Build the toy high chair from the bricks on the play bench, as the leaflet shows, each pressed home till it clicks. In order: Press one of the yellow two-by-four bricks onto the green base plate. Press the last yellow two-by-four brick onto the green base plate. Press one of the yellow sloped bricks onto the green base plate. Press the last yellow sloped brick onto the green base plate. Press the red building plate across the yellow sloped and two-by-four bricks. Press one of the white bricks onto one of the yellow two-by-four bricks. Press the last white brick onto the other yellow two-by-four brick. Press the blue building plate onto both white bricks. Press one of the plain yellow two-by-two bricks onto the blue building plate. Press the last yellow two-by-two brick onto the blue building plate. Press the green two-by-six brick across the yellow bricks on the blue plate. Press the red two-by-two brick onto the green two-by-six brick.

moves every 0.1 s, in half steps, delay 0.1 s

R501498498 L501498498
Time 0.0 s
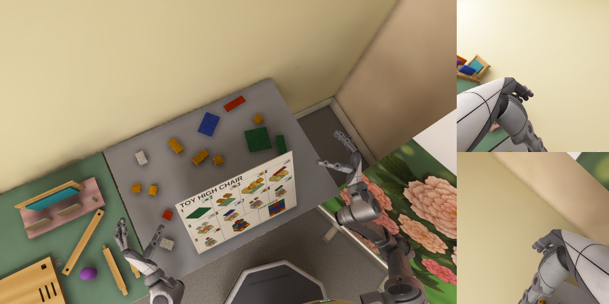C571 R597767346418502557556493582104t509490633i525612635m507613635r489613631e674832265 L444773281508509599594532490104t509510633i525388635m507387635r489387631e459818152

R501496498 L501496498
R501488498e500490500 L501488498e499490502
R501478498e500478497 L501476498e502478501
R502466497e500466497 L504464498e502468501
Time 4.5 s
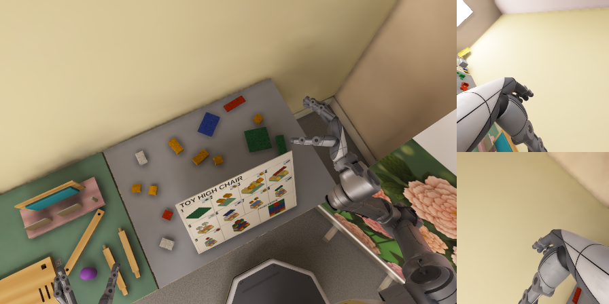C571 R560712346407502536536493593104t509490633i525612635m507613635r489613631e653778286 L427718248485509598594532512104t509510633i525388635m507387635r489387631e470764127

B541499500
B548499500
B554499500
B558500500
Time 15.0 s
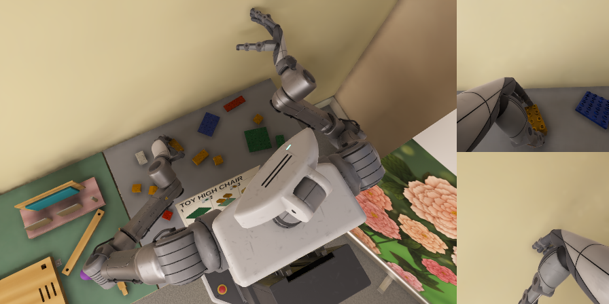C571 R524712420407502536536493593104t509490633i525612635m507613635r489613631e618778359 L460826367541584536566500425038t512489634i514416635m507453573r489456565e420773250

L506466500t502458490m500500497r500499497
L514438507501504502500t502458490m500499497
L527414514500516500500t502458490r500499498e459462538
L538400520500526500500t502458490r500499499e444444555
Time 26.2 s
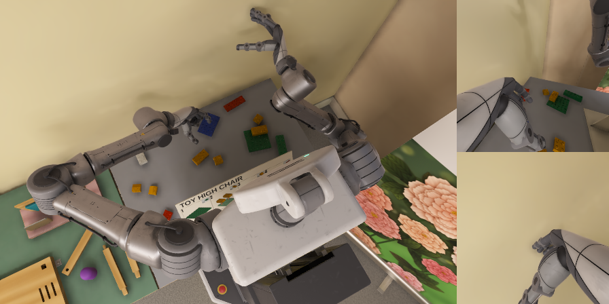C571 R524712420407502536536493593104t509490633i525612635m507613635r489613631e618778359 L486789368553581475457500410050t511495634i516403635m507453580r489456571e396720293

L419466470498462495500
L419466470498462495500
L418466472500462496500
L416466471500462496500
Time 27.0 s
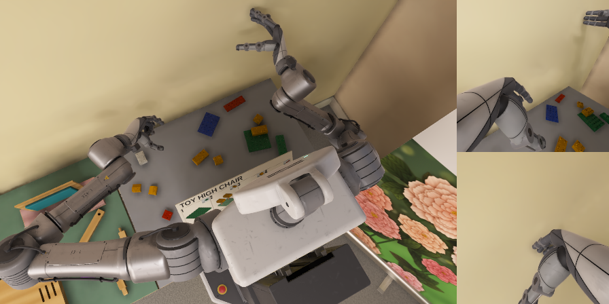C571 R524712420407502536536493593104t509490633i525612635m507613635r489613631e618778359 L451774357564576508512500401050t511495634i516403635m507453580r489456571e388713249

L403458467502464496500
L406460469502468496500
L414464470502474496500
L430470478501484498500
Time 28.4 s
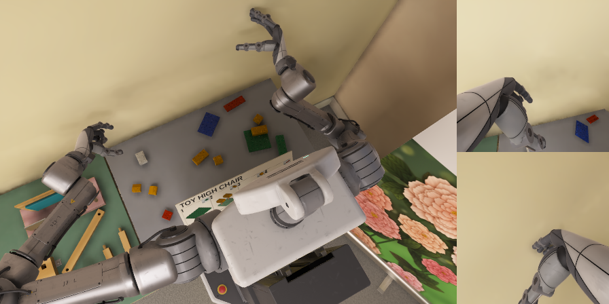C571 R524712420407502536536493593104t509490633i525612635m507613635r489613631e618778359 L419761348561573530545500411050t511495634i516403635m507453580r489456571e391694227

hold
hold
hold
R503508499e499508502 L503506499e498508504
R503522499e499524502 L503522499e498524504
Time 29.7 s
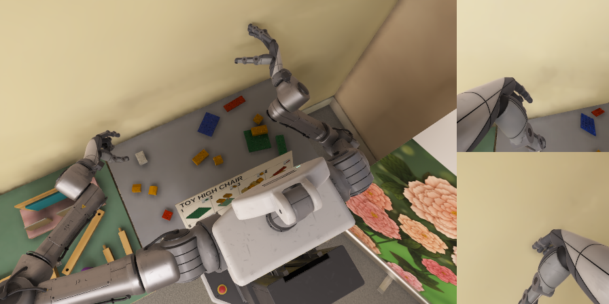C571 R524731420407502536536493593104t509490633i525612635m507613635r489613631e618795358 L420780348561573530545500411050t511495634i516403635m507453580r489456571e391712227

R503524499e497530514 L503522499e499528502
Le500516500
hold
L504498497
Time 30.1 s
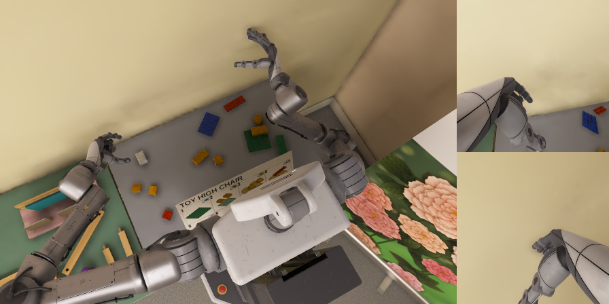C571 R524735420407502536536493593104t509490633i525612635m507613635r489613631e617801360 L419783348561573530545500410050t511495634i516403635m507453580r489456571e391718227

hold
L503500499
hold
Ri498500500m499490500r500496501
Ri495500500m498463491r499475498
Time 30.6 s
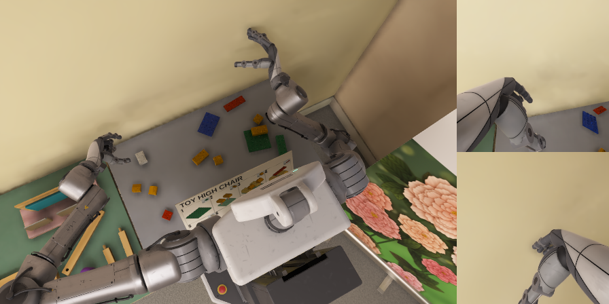C571 R524735420407502536536493593104t509490633i525612635m507613635r489613631e618801359 L420784348561573530545500410050t511495634i516403635m507453580r489456571e391718227

Ri493500500m499442467r499439478
Ri494500499m501452451r501439450
Rm501476462r502465446
Rm501494484
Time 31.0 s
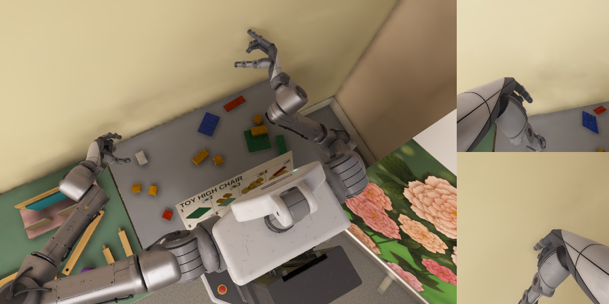C571 R524735420407502536536493593076t509490633i518610635m505553602r488551606e618801359 L420784348561573530545500411050t511495634i516403635m507453580r489456571e391718227

hold
Rm500500495r500500496
R497494496t501504501i500501500
R477480493498498499500t501508501i499497500m500500496
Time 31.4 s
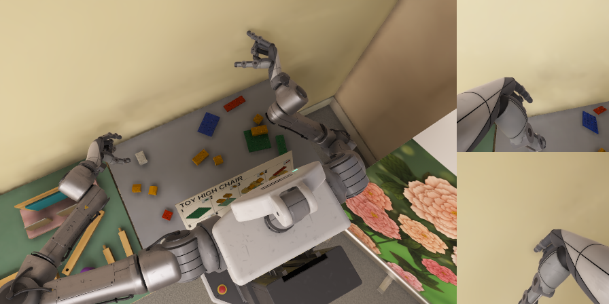C571 R524735420407502536536493593071t509490633i517608636m506547584r489543573e618801359 L420784348561573530545500411050t511495634i516403635m507453580r489456571e391718227

R450470488497494496500t502510501i500494500
R428476484495486488500t502510500i500491500e448464568
R420486477491478482500t501509500i500491500e461452572
R433492473491474478500t502509500i500490500e478444570
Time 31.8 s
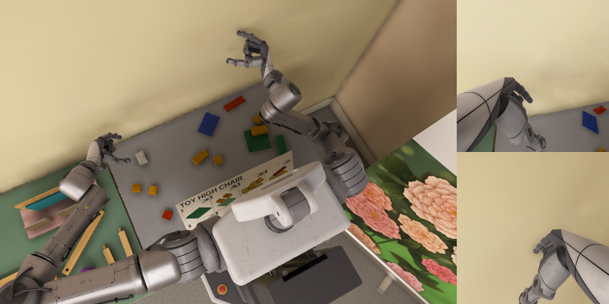C571 R514731417405506532531494595056t510501634i516600636m506547580r489543571e609797368 L420784348561573530545500411050t511495634i516403635m507453580r489456571e391718227

R445494470492472476500t502509500i500491500e490440564
R455494469492470476500t502509500i500491500
R462492465493470474500t502509500i500491500
R468494461493470474500t500505499i500495499m500500499
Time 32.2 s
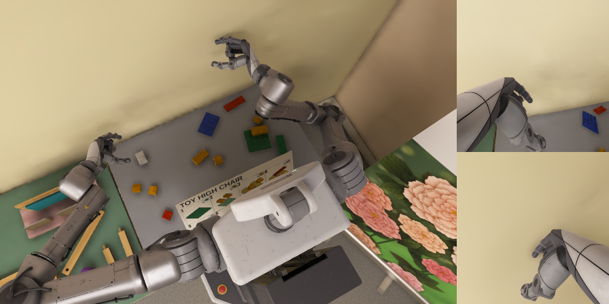C571 R500731411404523512512497599038t512513634i516588636m506547580r489543571e605785381 L420784348561573530545500411050t511495634i516403635m507453580r489456571e391718227

R471494461496470473500t500497500m501500500
R474494462497470474500t500498500i500499500
R474492462499470475500t501502500
R477494462499470475500m499500500
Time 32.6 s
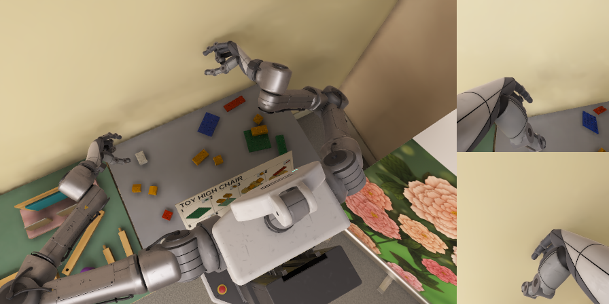C571 R493730402409541491490500600034t513515634i516582635m507547580r489543571e604773391 L420784348561573530545500411050t511495634i516403635m507453580r489456571e391718227

R478494460500470473500t500507500i500492499
R478494460502470474500t501520497i502479496m500500497r500500497
R478494460504472475500t500500501i500502500m501500500r501500500e482432531
R479496458505472473500t499495501m500500501r500500501e472434529
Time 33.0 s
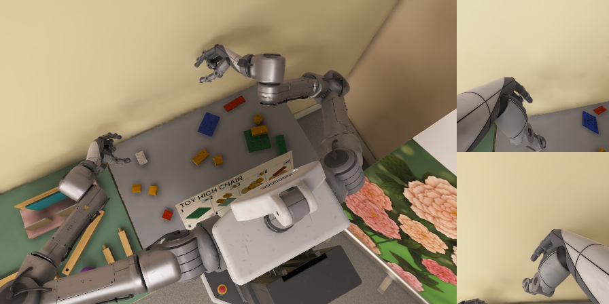C571 R488730393422557473470503595018t514525634i517572634m507547579r489543570e600760398 L420784348561573530545500411050t511495634i516403635m507453580r489456571e391718227

R479496456506470474500e468440524
R478498455507470477500
R478500455509472478500
R479506453510472476500
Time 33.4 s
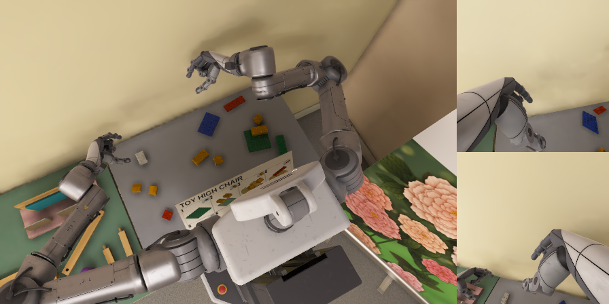C571 R483731384441571462451507587028t514520635i516582635m507547580r489543571e594747403 L420784348561573530545500411050t511495634i516403635m507453580r489456571e391718227

R477512453510470476500
R477518453512472477500
R477526453513472479500
R480540454514472480500
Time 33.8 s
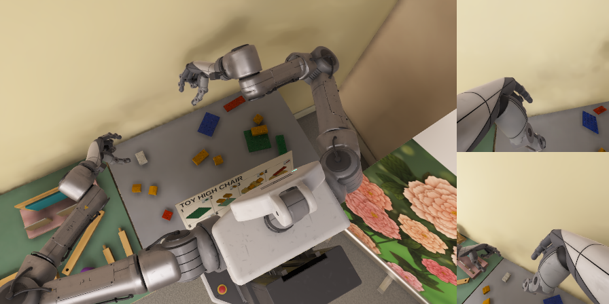C571 R479734374463583458436510576028t514520635i516582635m507547580r489543571e584738406 L420784348561573530545500411050t511495634i516403635m507453580r489456571e391718227

R486558462513474482500
R494582472511482487500
R504598484505490494500
R511600492504494502500
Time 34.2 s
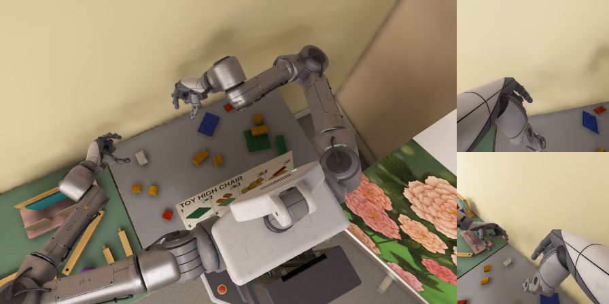C571 R476747366481590461425513565028t514520635i516582635m507547580r489543571e577739405 L419784348561573530545500411050t511495634i516403635m507453580r489456571e391718227

R513594496504496506500
R509584496505498507500
R503578490505500507500
R503576486506500505500
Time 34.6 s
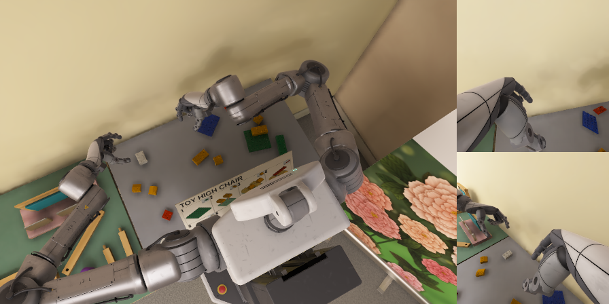C571 R477767365481591463422509563028t514520635i516582635m507547580r489543571e582755401 L420784348561573530545500410050t511495634i516403635m507453580r489456571e391718227

R507576486507500504500
R511574487506500505500
R513572487504500504500
R519572485504502504500
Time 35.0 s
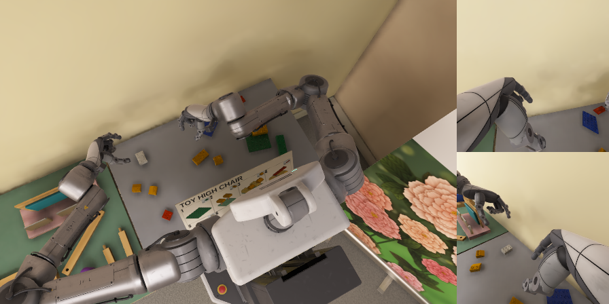C571 R478783363478592467422504563028t514520635i516582635m507547580r489543571e587768395 L419784348561573530545500411050t511495634i516403635m507453580r489456571e391718227

R521572484504506500500
R521574488505508498500
R521572490506508496500e520538470
R519572485504510496500e518540469
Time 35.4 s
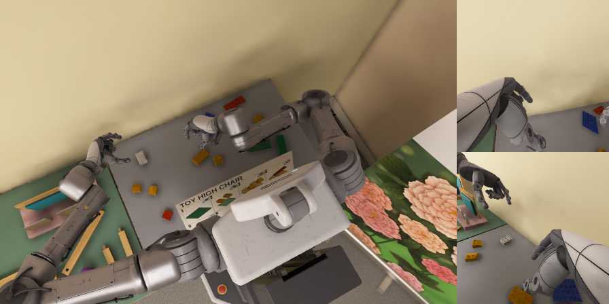C571 R481799360476593471424501565028t514520635i516582635m507547580r489543571e593779388 L420784348561573530545500410050t511495634i516403635m507453580r489456571e391718227

R516566481504510497500
R515556483503510499500
R512540490502508501500
R508524493
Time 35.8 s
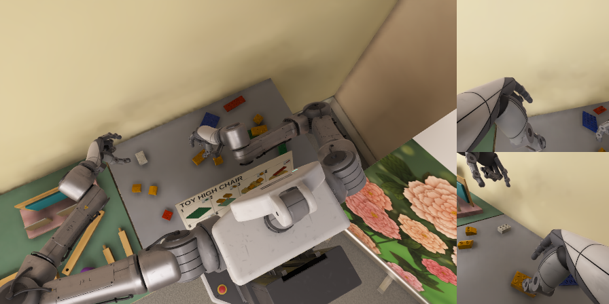C571 R484813358476594475429501570028t514520635i516582635m507547580r489543571e596788381 L420784348561573530545500411050t511495634i516403635m507453580r489456571e391718227

R505512498502502501500
hold
R503500499
hold
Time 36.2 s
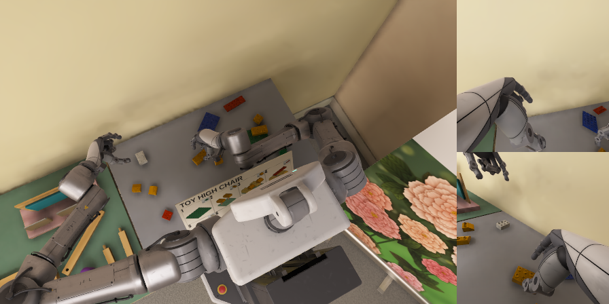C571 R485817357475594476430500572028t514520635i516582635m507547580r489543571e598790378 L420784348561573530545500411050t511495634i516403635m507453580r489456571e391718227

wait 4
R504496500
hold
hold
hold
R504518497
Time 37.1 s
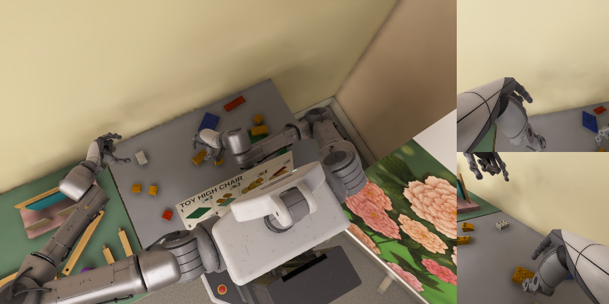C571 R485816357475594476430500572028t514520635i516582635m507547580r489543571e598790378 L420784348561573530545500411050t511495634i516403635m507453580r489456571e391718227

R504538497
R504542496e509512487
R504532496
R504520497
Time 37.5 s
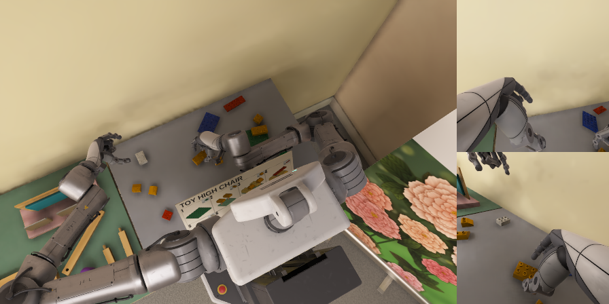C571 R486822356476594476430500572028t514520635i516582635m507547580r489543571e600792376 L420784348561573530545500411050t511495634i516403635m507453580r489456571e391718227

R503512499
hold
R503500499
hold
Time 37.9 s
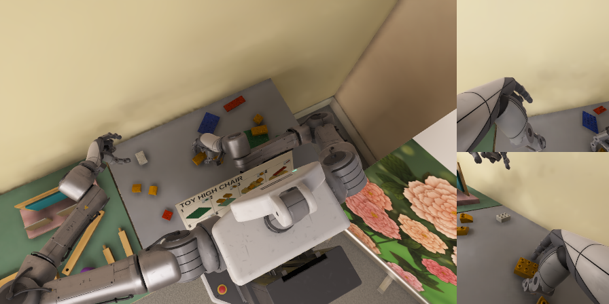C571 R486826356475594476430500572028t514520635i516582635m507547580r489543571e600793375 L420784348561573530545500411050t511495634i516403635m507453580r489456571e391718227

hold
Rt501506500i500497500
Rt501507500i500495500
Rt501507500i500495500
Rt501505500i500495500
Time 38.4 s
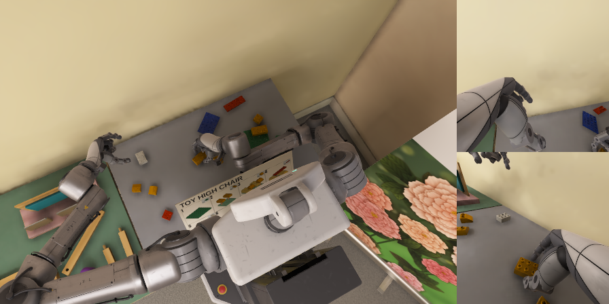C571 R486825356475594476430500572021t514526635i517578636m507547580r489543571e601793375 L420784348561573530545500411050t511495634i516403635m507453580r489456571e391718227

Rt501505500i500495500
Rt501505500i500495500
Rt500501499i500498499
Rt501515495i501484495m500500498r500500498
Rt503530488i504470489m500500496r500500497
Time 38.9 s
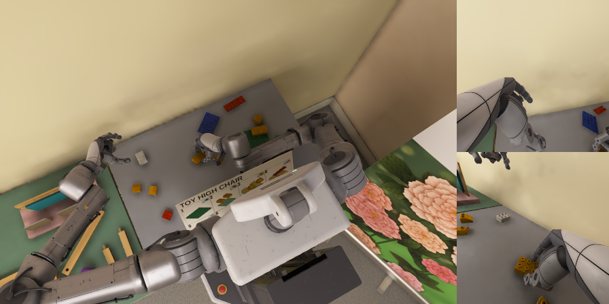C571 R486825356475594476430500572015t515530635i517575636m507547580r489543571e601793375 L420784348561573530545500411050t511495634i516403635m507453580r489456571e391718227

Rt504539483i506463484r500500497
Rt504538483i507463484m500500497r500500497
Rt504537484m500500497r500500497
Rt504537483m500500497r500500497
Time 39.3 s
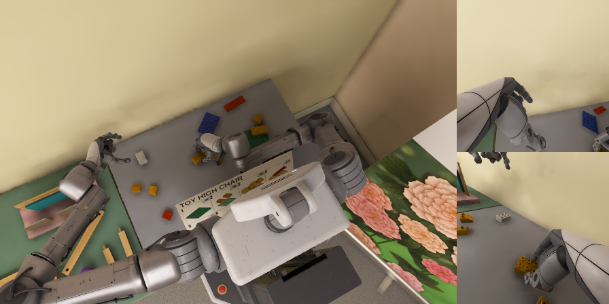C571 R486826356475594476430500572012t516532634i517573635m507547576r489543568e601793375 L420784348561573530545500411050t511495634i516403635m507453580r489456571e391718227

Rt504537483m500500497r500501497
Rt504537483m500500497r500501497
R502486501t504537483i507462483m500500497r500501497
R500464504t504537484m500500497r500501497
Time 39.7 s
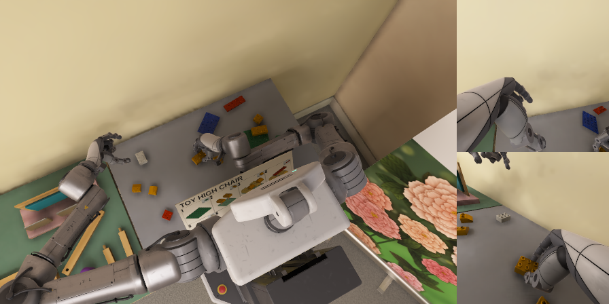C571 R486825356475594476430500572012t516532633i516573635m507547572r489544564e601793375 L420784348561573530545500411050t511495634i516403635m507453580r489456571e391718227

R492440521t504537483m500501497r500501498
R479422541t503537483r500501499e469452549
R473420558t503537483m500501499r500501499e465442556
R469424565t503537483e467440553
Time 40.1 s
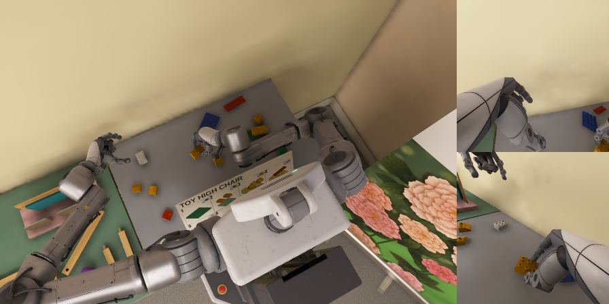C571 R484815361475594476431500572012t516532634i516573635m507548568r489546561e597788380 L420784348561573530545500411050t511495634i516403635m507453580r489456571e391718227

R473438558t503537483e472450542
R480454544500502500500t503537483e478460529
R489472526t503537483
R496486512t503537483
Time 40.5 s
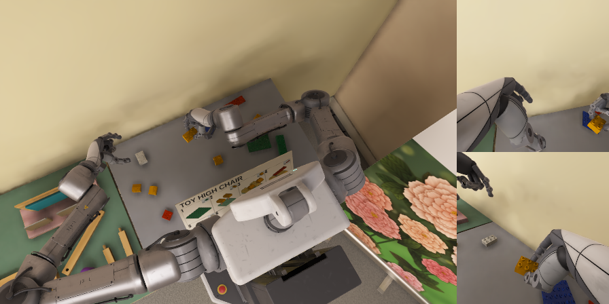C571 R478802373476594476431500572012t516532634i516573635m507548568r489546560e591778389 L419784348561573530545500411050t511495634i516403635m507453580r489456571e391718227

Rt503537483
Rt503537484
Rt503537484
R503494499t502537484 L503494499
R503482499t502537483e500486500 L503482499e497482505
